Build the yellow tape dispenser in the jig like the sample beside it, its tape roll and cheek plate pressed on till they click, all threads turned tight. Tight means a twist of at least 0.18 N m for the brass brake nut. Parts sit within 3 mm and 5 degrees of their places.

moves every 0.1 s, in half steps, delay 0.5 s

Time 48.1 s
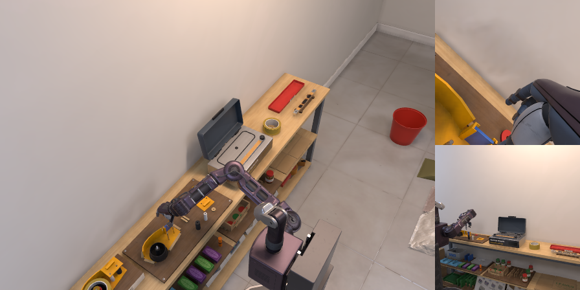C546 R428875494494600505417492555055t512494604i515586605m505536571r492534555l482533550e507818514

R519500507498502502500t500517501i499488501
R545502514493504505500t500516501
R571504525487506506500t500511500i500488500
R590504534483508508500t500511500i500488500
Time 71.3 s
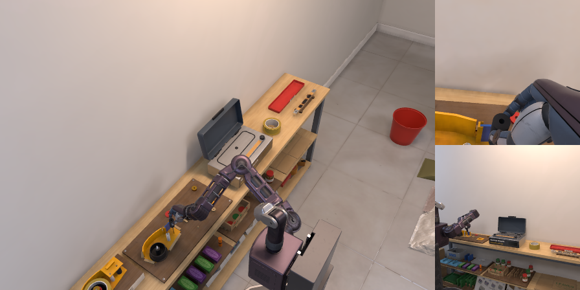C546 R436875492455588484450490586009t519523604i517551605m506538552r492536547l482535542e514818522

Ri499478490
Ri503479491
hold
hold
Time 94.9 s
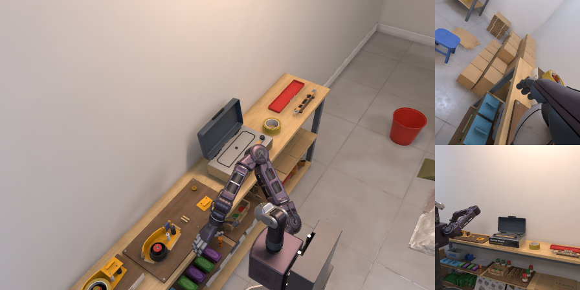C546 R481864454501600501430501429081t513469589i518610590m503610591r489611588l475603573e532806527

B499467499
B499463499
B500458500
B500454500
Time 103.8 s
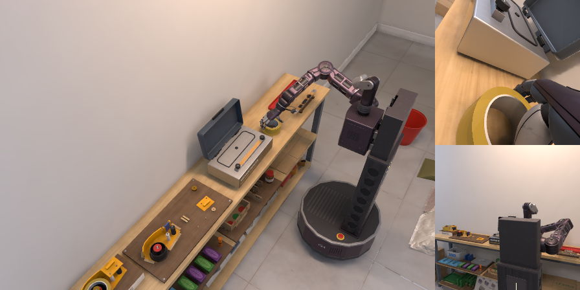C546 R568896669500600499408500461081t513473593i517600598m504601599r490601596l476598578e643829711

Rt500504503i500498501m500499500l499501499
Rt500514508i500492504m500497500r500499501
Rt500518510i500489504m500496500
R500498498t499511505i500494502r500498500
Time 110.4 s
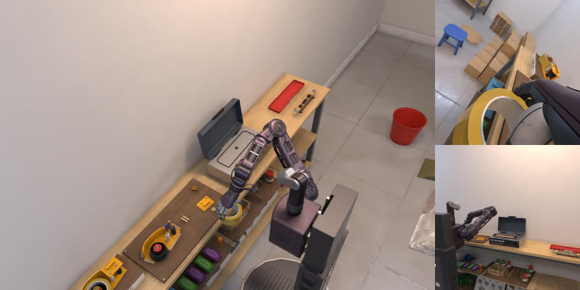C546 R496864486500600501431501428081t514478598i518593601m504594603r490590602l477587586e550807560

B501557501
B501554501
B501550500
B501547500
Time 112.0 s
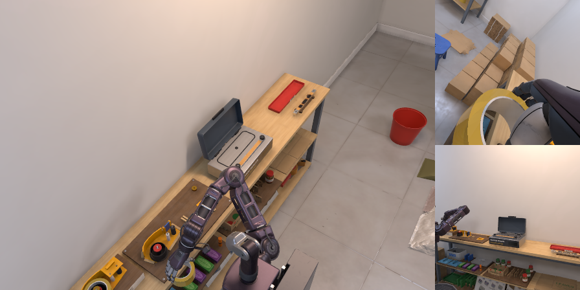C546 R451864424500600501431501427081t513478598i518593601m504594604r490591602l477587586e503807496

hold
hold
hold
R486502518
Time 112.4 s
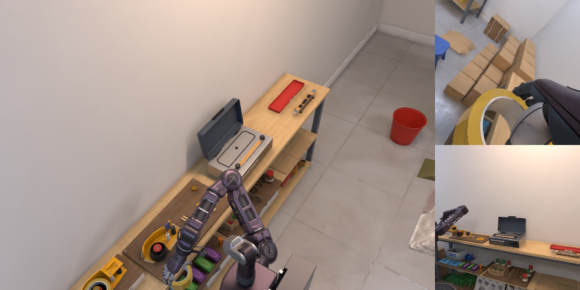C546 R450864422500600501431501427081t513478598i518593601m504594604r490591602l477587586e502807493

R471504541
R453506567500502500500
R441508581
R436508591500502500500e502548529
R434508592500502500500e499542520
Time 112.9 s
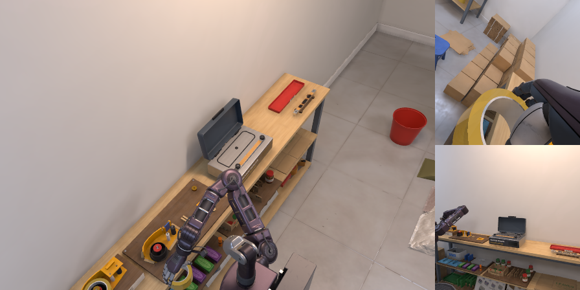C546 R450864422500600501431501427081t514478598i518594601m504594604r490591602l477587586e502809494

R436508589500504500500e494536513
R436510587e487540510
R441512583t496517505i499481504e483536506
R448518572e482532502
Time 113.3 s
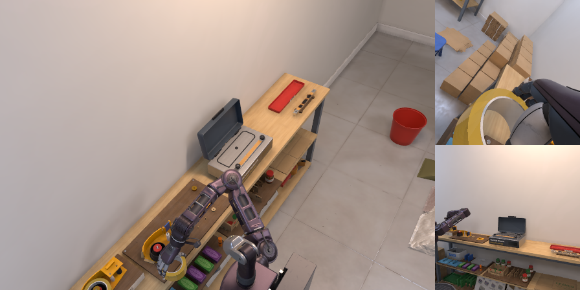C546 R438866439500600500431500428081t514478598i518593601m504594604r490591602l477587586e502819501

R468522544e486522500
R488524515
R498516500502502502500
hold
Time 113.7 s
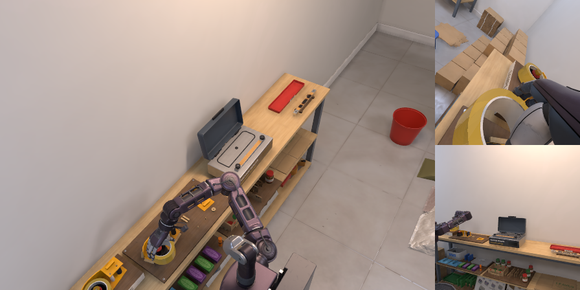C546 R425868458501600499429500429081t514478598i518593601m504594604r490591602l477587586e500827503

hold
hold
hold
hold
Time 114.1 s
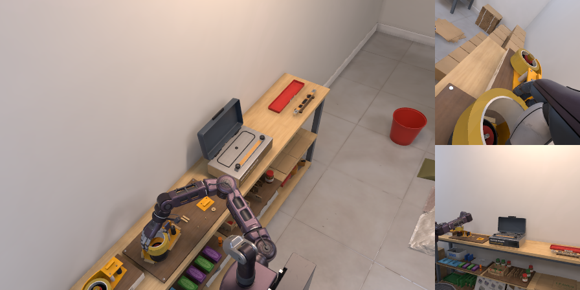C546 R421873464501600500429500429081t514478598i518593601m504594604r490590602l477587586e498830503

R501496494
hold
Rm500485502r502489502
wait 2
R500500498
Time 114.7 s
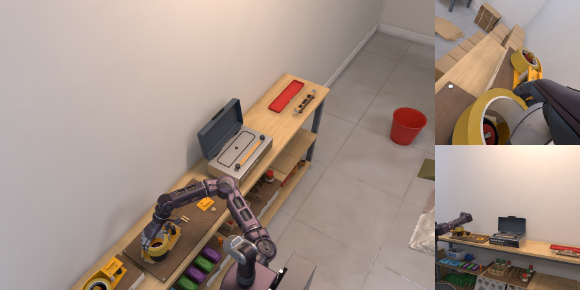C546 R421873464500600500429500430081t514478598i518593601m504594604r490590602l477587586e498830503

R500504498
R500506498
R500508498
R500510498
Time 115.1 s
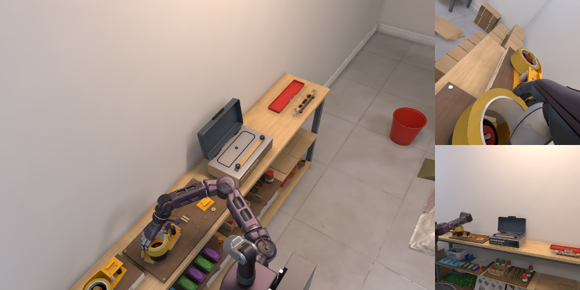C546 R421873463500600500429500430081t514478598i518593601m504593604r490590602l477587586e498830503

R501510496
R501510496
R500510498
R500510498500500498500
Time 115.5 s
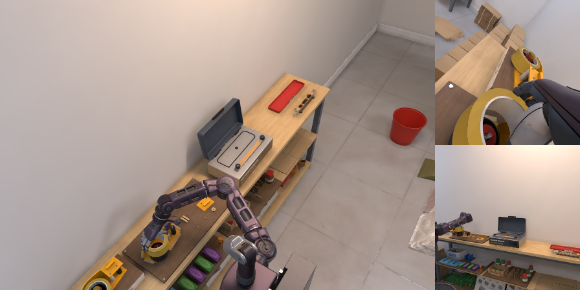C546 R421875464500600500429500430081t514478598i518593601m504593604r490590602l477587586e498831503

R500510498
R500510498
R500510498
R500508498
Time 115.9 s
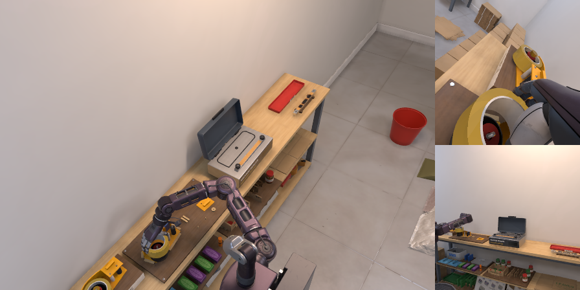C546 R421877464500600500429500430081t514478598i518593601m504593604r490590602l477587586e498832504

R500506498
R500504498
R501504496
R501506496
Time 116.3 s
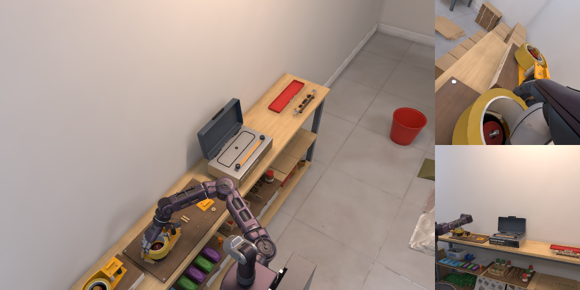C546 R421880464501600500429500430081t514478598i518593601m504593604r490590602l477587586e497834504

R501508496
R500508498
R500508498
R500508498
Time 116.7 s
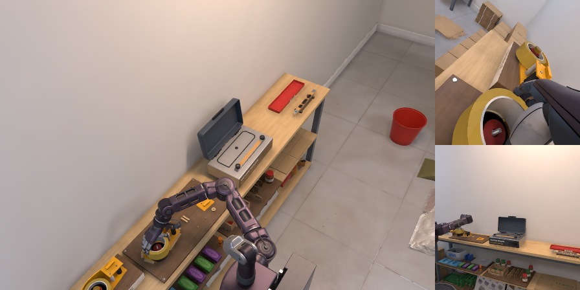C546 R421881464501600500429500430081t514478598i518593601m504593604r490590602l477587586e497834504

R502510498
R502510498
R500510498
R501510496
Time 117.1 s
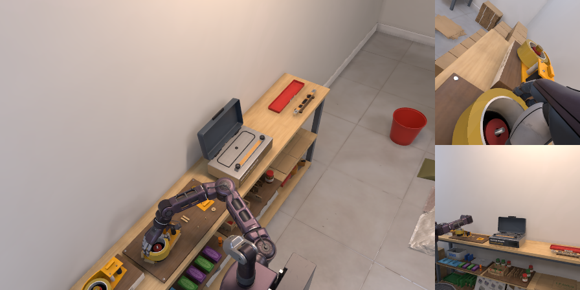C546 R420883464501600500429500430081t514478598i518593601m504593604r490590602l477587586e497835504

R501510496
R501510496e500500500
R500508498e500500500
R500508498
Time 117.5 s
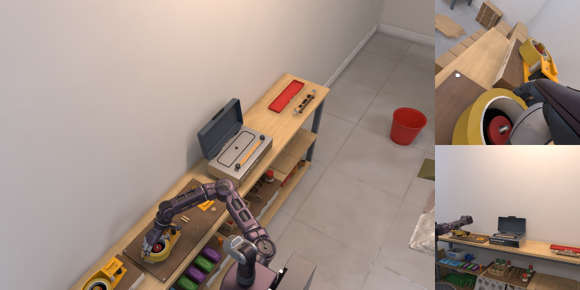C546 R421886464501600500429500430081t514478598i518593601m504593604r490590602l477587586e497837504

R500510498
R500508498
R501504496
hold
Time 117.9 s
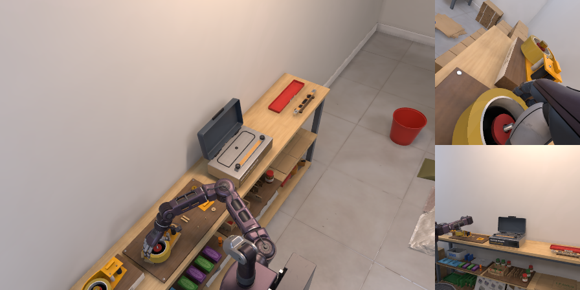C546 R421888464501600500429500430081t514478598i518593601m504593604r490590602l477587586e497837504

hold
R500506498
R500510498
R502514498
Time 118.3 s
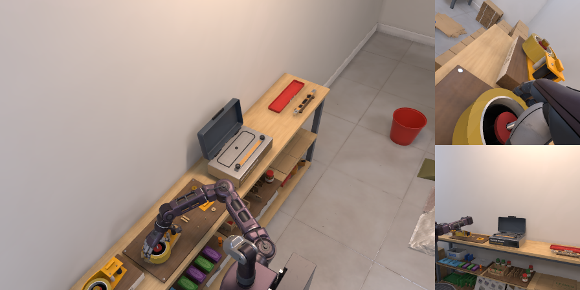C546 R420890464500600500429500430081t514478598i518593601m504593604r490590602l477587586e497838504

R500518498
R500522498
R500524498
R500528498t500529508i499485504m499490501r500495501
R500530498
R500530498
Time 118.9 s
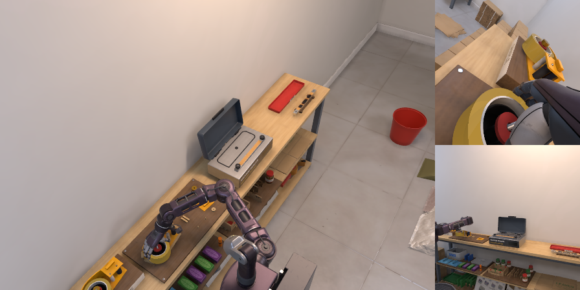C546 R421890464500600500429499430081t514478598i518593601m504594604r490591602l477587586e497839505

hold
hold
R500514498500500498500t502515506i500492503m500494501r500497501
R502500498t499500500i500500501m500500501r500500501
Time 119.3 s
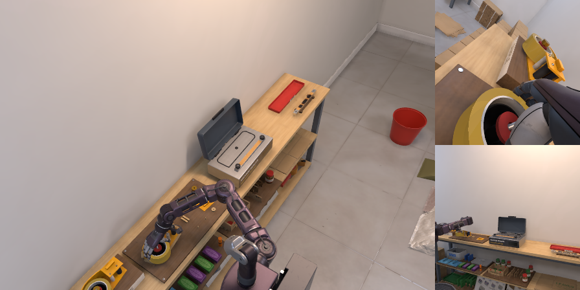C546 R421890464499600500429499430081t514478598i518594600m504594603r490591602l477587586e497839505

R500498498500500500500t499498499i500502499m500502499r500502499l500502499
R500498498t502496497i500503497m500504497r500504497l500503498
R500494498t500495495i500505496m500507494r501510493l500510492e504492501
R500486498t497498497i500507495r501508494e500486498
R501466496t497501499i500504498m500503497r501506496
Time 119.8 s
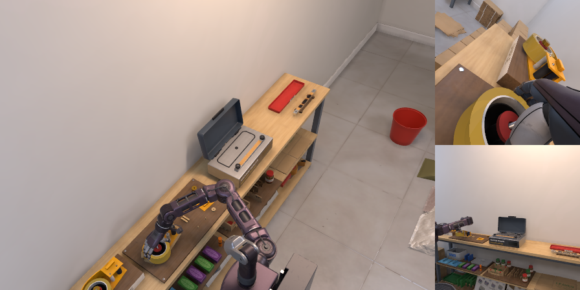C546 R421890464500600500429500430081t515477598i517597600m503596603r489593601l477587586e497839505

R500446498t498503502i500500501
R500440498t500503502m500500501
R500446498l499503497
R501468496
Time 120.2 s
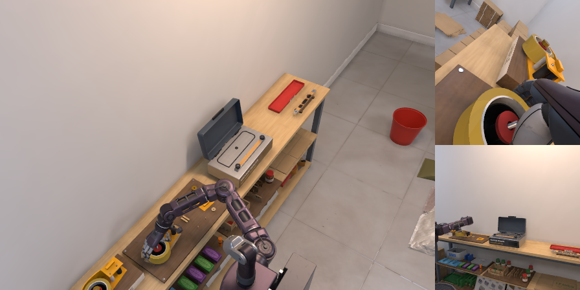C546 R421889464500600500429500430081t515473594i517602596m503602598r489601596l477593582e497838505

Ri501500500
R500498498l499503497
hold
hold
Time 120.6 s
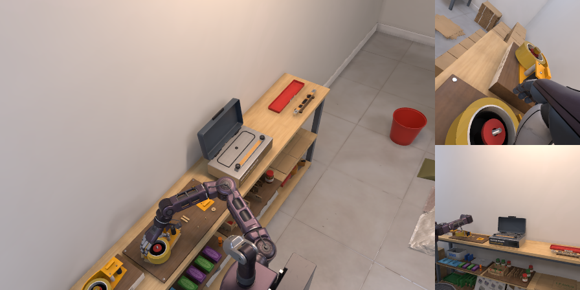C546 R421878464499600500429500430081t513476596i517602597m503603598r490603595l477595580e498833504

Rl499503497
hold
R500502498
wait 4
Rt500502501i500498501m500499500r500499501
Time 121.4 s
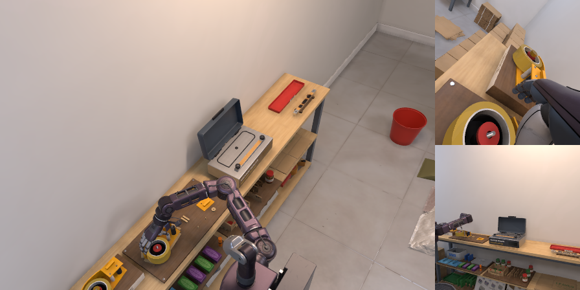C546 R421877464499600500429500430081t513477596i518602597m503603598r490603595l477596579e498832504

Rt500505504i501494504m501496502r499484504l500496503
Rt500509506i502490506m502491505r500447495l501471510
Rt501510506i502489506m502489506r501436472l505443496
Rt502508504m501491505r502452458l506443470
Rt499505502r501481469l503467463
Ri500499501l501492474
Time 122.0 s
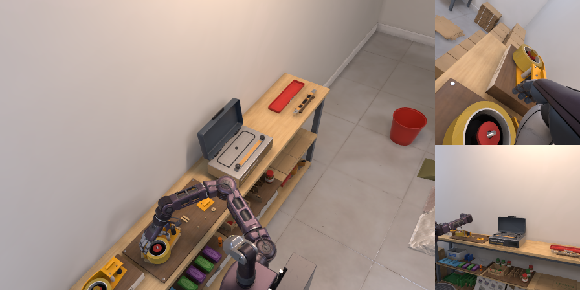C546 R421877464499600500429500430081t513478597i518600598m503602598r490599596l477596580e498833504

Rl500500490
R504498501500502500500t499506501i500493501m500493500r501500496l501500496
R516500518500512500500t500512501i500485501m500487500
R531500538500526500500t500512501m500487500e548486518
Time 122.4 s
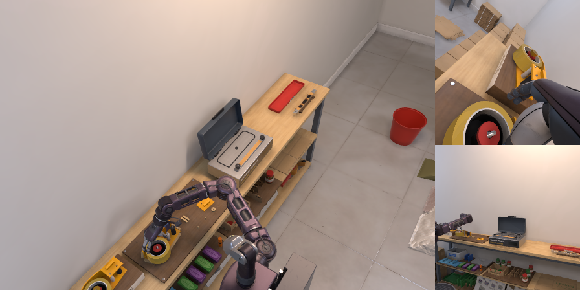C546 R421877464499600500429500430081t514488603i520589604m505591605r491534561l482533560e498833504

R549500561500540500500t500513500i500488500m500488500e575480526
R561500576500550500500t500512500i500488500m500488500e591480526
R568500585500556500500t500513500i500487500m500488500
R568502585500556500500t500513500i500489500m500488500
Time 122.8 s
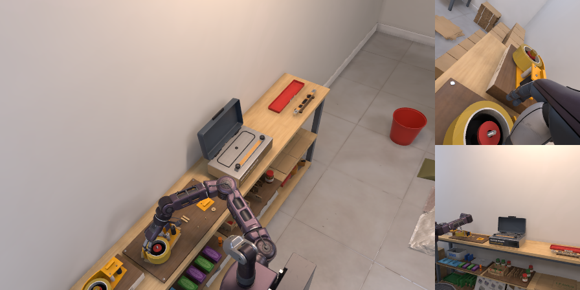C546 R422877465499600500426500432075t512495604i520582605m505584605r492534557l482533550e500832505

R566500583500556498500t501505500i500499500m500498500r500500499
R568500585500556498500t501514498i499494499m500494499r500500498l500500498
R568500585500556498500t500503500i500498500m500497500r499500500l499500500e584508503
R566502585500556498500t501509498i499493499m500494499r500500499l500500499e579510500
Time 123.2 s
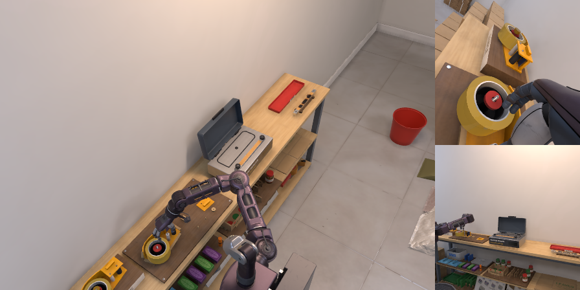C546 R435877482499600500407499464041t512512604i520564605m505566605r492534556l482533550e518829510

R566502585502556498500t500497500i500501500m500501500r500500501l500500501e573516497
R567502587502556498500t500497501m500500501e565524496
R567502587502556500500e561526494
R566502585500556500500
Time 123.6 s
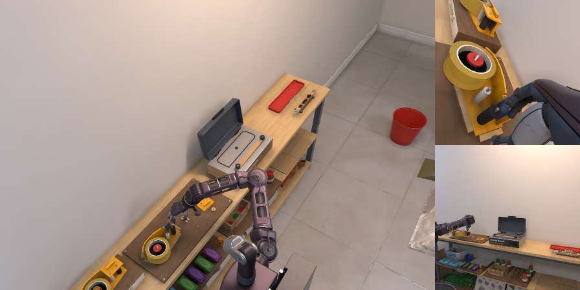C546 R447878498499600499400499498025t513522604i520559605m505561605r492533555l482533549e536830512

R562508581500556498500
R555518572500552498500
R536538549502534498500
R517556522
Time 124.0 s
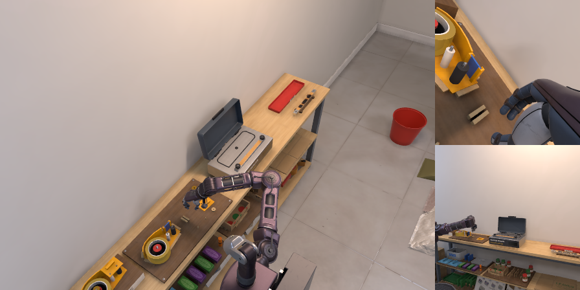C546 R463878519499600500409499542028t513519605i520560605m505560606r492533556l482533550e550835511

R505554505
R500542500
R500524498
hold
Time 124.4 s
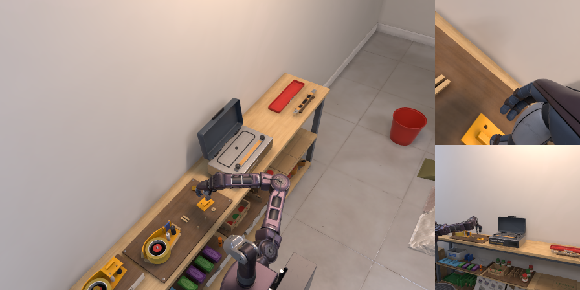C546 R472882531499600499425500566028t513519605i520560605m505559606r492533556l482533550e557840510

hold
hold
R498504498i500499501
R498512500
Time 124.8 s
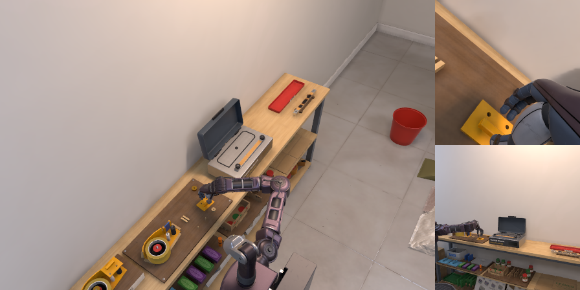C546 R473892532500600500425500567028t513519605i520560605m505559606r492533556l482533550e558842510

R498518500i500499500
R498522500
R498520498
R498516498
R498510498500498500500
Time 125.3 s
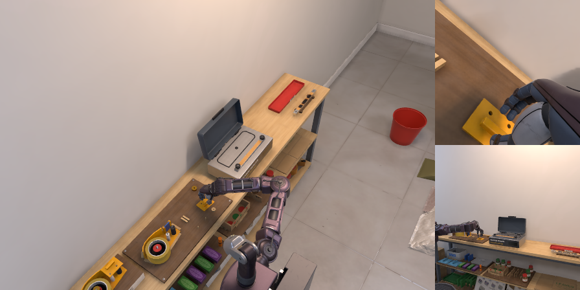C546 R473893532500600500425500567028t513519605i520559606m505559606r492533556l482533550e557843510

R498506498
R500504498
hold
Rm501500500
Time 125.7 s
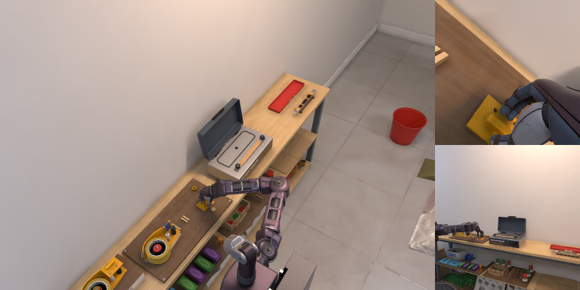C546 R472897532500600500425500567028t513519605i520559605m505559606r492533556l482533550e557843511

hold
hold
Rt500506500i500496500m500495500
hold
Rt500506500i500496500m500495500
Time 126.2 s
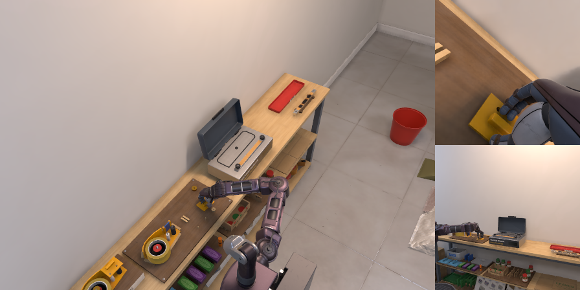C546 R472898532500600500425500566027t513519605i520559605m506559605r492533556l482533550e557844511

Rt500506500i500496500m500495500
Rt500506500i500496500m500495500
Rt500506499i500496500m500495500
Rt500507499i500495500m500495500
Ri500495500m500499500
Rt500501500i500495500
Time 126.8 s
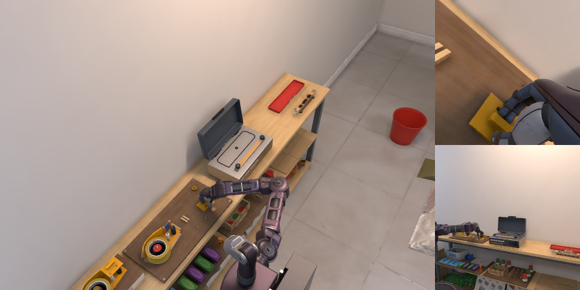C546 R472898532500600500425500566018t513524605i520555605m505554605r492533556l482533550e557844511

Rt502517494i499493497m499491496r500500499l500500499
Rt504533483i497485493m499483491r500500497l501500498
Rt507543471i496479488m498478486
R500500500m500479487l501500498
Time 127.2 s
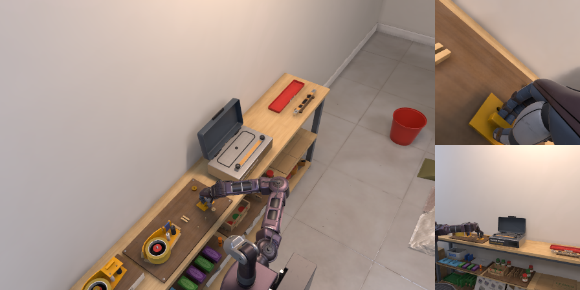C546 R472898532500600500425500566009t513528605i520550606m506550606r492533556l482533550e557844511

R500496500t507541472i497478488r500500498l500500498
R498486498r500500498
R498476498t505540473m499479487r500500498l500500498
R498470500500494500500
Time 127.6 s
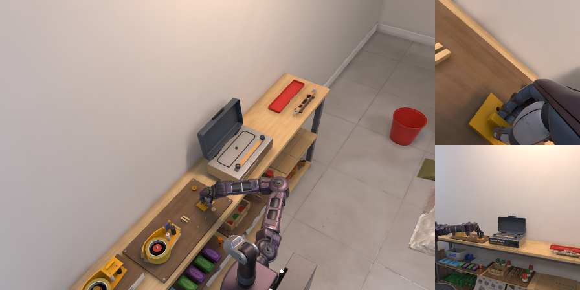C546 R472898532500600500425500566006t513530604i519549605m502548605r492533554l482533549e557844511

R500472502500482500500i497477488r500500498l501501498
R499478504500468500500
R499488504500452500500
R499496504500442500500r500501498l500501499
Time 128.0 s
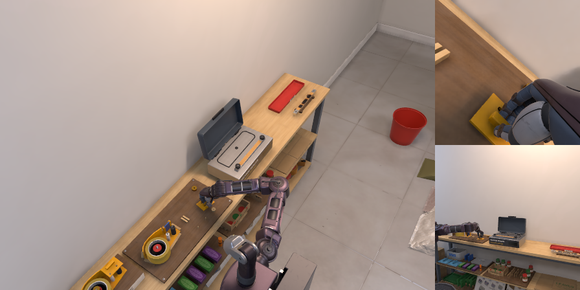C546 R472895532500600500425500566005t514531604i518549605m505548605r492533551l482533546e557843511

R499498504500438500500
R498498504500438500500
R498498504500438500500
R499500504500438500500r499501499l499501499
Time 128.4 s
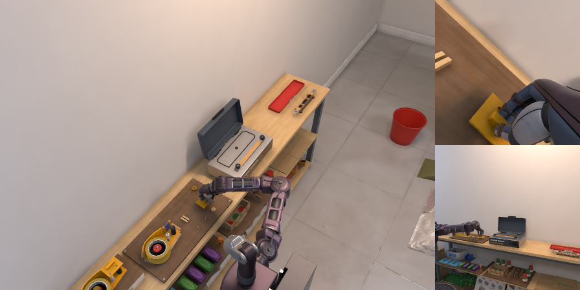C546 R472891533500600500415500553005t514531604i520549605m505548605r492533550l483534544e559843510

R500500502500438502500
R498500502500438502500
R498500502500438500500
R498504502500444500500t504540473r500501499e450492510
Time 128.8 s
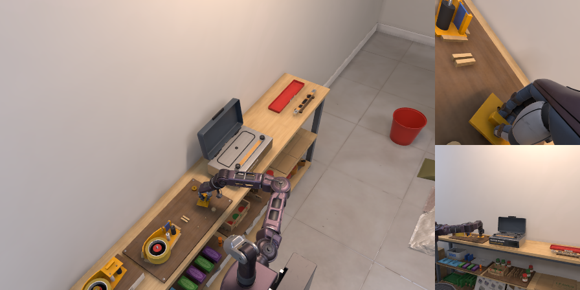C546 R472891534500600500400500507005t514531604i520549605m505548605r492534548l482535544e557844511

R500510502500458500500
R499516504500474500500
R502526500
R500524498
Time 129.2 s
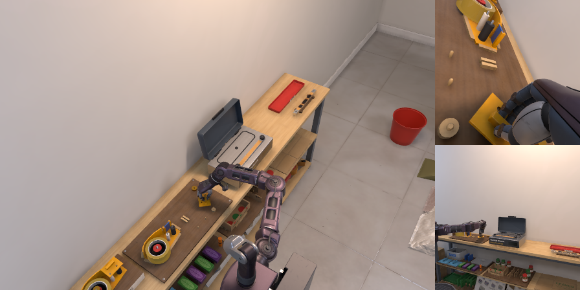C546 R472891535500600499407500464005t514531604i520549605m505548605r491535547l481536543e549844513

R500518498502500500500
R500510498
R500506498
R500502498
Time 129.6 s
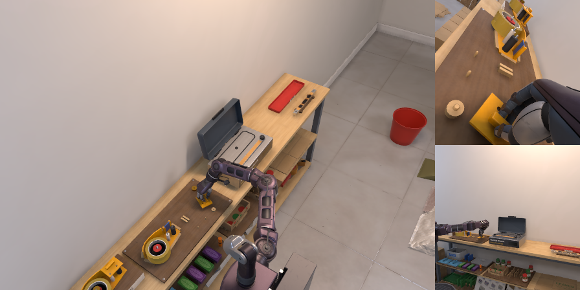C546 R472895536500600499416499446005t513531604i520549605m505548605r491536547l481536543e543844514

R500502498
hold
hold
Rt501523490i498488495m499489494
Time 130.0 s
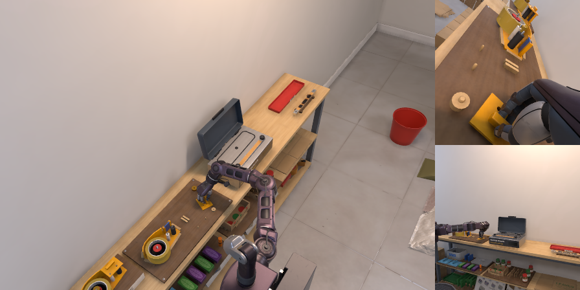C546 R472898536500600499416500446005t513531604i520549605m505548605r491536547l481536543e543845514

Rt500499500i500499500m500499500
Rt500498500i500502500m500502500
R500500498t500497500i500504500m500504500
R500498500t500490500i500511500m500511500r500500501l500500501
R500492498t500488500i500513500m500512500r500498505l501498504
R500478498t499488500i500508500m500508500r500499504l500499503
R500466498t499497500i500501500m500502500r500498504l501498504
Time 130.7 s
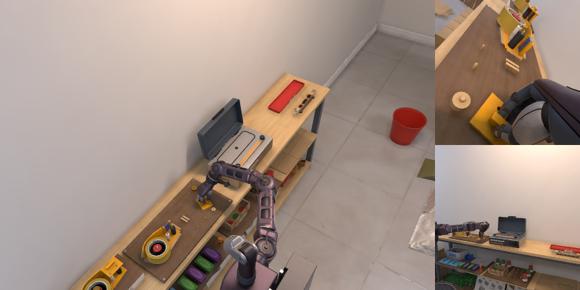C546 R472898536500600499416499446008t513528605i520549605m505549605r491536547l481536543e543845514

R500460498t500501500r500500504l500500503
R498460498t500503500l500500501
R500474498r500501503l500500501
Rr500500502l500500501
